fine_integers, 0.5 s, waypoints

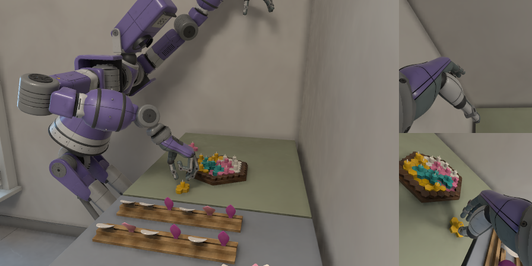R 377 -372 854, 0 0 -100, 99 13 0, 21, tips 15 29 125, 24 65 125, 6 65 125, -10 40 66. L 634 136 1399, 22 -21 -95, -96 -22 -18, 96, tips 15 12 123, 21 -106 124, 4 -106 125, -13 -107 122. Base. Camera 507 -1271 1251, -8 96 -27, 100 9 1
37746,-37221,85358,-20725,-23608,-9,2146,1463,2863,12454,2416,6497,12532,580,6521,12513,-1005,4020,6570,63387,13560,139945,23900,-19405,4862,9600,1506,1197,12309,2111,-10565,12424,398,-10619,12530,-1255,-10690,12154,0,0,0

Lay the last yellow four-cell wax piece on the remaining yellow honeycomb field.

37796,-37119,83656,-20707,-23629,4,1004,1464,3463,12454,2416,5997,12532,580,6021,12513,-1007,4020,6579,63393,13583,139932,23901,-19401,4861,9600,1503,1196,12309,2112,-10563,12425,398,-10616,12531,-1257,-10692,12153,0,-1,0
